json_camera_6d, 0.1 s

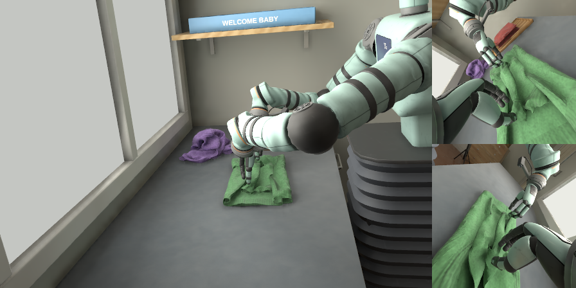R 139 35 1265, 8 94 32, -45 32 -83, 22, tips 13 22 104, 18 57 105, 3 57 105. L 92 97 1114, 8 94 32, 7 32 -95, 22, tips 13 -22 105, 17 -57 106, 3 -57 105. Base. Camera 1290, -9 -94 -32
{"right": {"position": [0.139, 0.035, 1.265], "rotation": [0.890, 0.078, -0.449, -0.449, 0.325, -0.833], "gripper": 0.022, "thumb": [0.013, 0.022, 0.104], "index": [0.018, 0.057, 0.105], "middle": [0.003, 0.057, 0.105]}, "left": {"position": [0.092, 0.097, 1.114], "rotation": [0.995, -0.098, 0.036, 0.066, 0.320, -0.945], "gripper": 0.022, "thumb": [0.013, -0.022, 0.105], "index": [0.017, -0.057, 0.106], "middle": [0.003, -0.057, 0.105]}, "base": [0.000, 0.000, 0.000]}

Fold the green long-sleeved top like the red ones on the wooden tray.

{"right": {"position": [0.140, 0.022, 1.268], "rotation": [0.890, 0.077, -0.449, -0.448, 0.326, -0.833], "gripper": 0.022, "thumb": [0.013, 0.022, 0.104], "index": [0.018, 0.056, 0.105], "middle": [0.004, 0.058, 0.105]}, "left": {"position": [0.090, 0.087, 1.104], "rotation": [0.994, -0.099, 0.035, 0.066, 0.320, -0.945], "gripper": 0.022, "thumb": [0.013, -0.022, 0.105], "index": [0.017, -0.057, 0.106], "middle": [0.003, -0.057, 0.105]}, "base": [0.000, 0.000, 0.000]}
